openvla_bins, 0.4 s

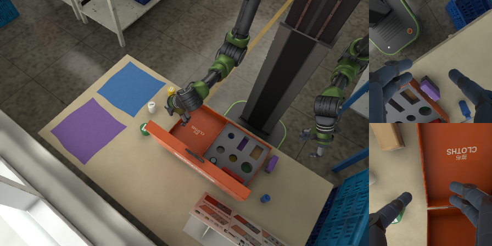R -33 -24 1181, 0 46 89, 80 53 -28, 57, tips 0 -37 146, 12 36 147, -12 36 147. L 534 100 1095, -1 46 89, 22 87 -44, 55, tips 0 37 146, 12 -35 146, -12 -35 147. Base. Camera 1964, 1 -46 -89

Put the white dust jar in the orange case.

75 90 149 128 154 179 125 128 126 128 128 130 128 128 130 128 128 128 128 128 128 128 112 128 128 128 128 128 128 128 128 128 128 128 128
